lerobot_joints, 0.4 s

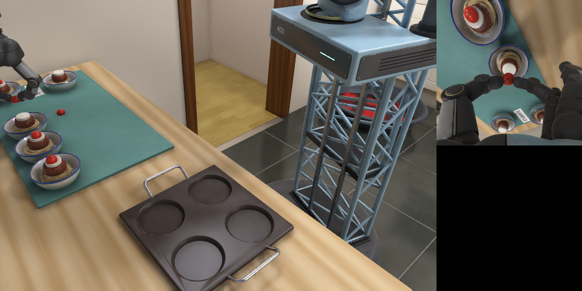R joints 11 60 -9 65 9 56 -3, 881 -230 103, -1 1 -100, 95 -31 -1, 17, tips 0 -23 158, 30 103 172, 0 17 160, -30 103 173. Torso joints 589. Base. Camera 694 754 552, -31 -75 -59, -92 39 -1
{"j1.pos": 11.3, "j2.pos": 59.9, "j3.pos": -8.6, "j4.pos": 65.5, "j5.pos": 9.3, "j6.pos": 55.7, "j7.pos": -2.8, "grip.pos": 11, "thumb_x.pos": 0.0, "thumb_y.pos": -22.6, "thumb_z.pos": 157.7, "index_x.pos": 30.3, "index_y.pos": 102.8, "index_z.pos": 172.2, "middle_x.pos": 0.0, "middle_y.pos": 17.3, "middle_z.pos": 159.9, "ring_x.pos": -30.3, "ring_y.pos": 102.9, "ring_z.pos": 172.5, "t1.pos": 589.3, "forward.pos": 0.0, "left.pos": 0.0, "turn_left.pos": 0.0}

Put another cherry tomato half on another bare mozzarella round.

{"j1.pos": 11.5, "j2.pos": 62.3, "j3.pos": -8.3, "j4.pos": 65.1, "j5.pos": 9.5, "j6.pos": 53.6, "j7.pos": -2.9, "grip.pos": 1, "thumb_x.pos": 0.0, "thumb_y.pos": -20.2, "thumb_z.pos": 156.3, "index_x.pos": 30.3, "index_y.pos": 103.6, "index_z.pos": 171.7, "middle_x.pos": 0.0, "middle_y.pos": 13.8, "middle_z.pos": 158.4, "ring_x.pos": -30.3, "ring_y.pos": 103.3, "ring_z.pos": 172.3, "t1.pos": 589.3, "forward.pos": 0.1, "left.pos": 0.0, "turn_left.pos": 0.0}
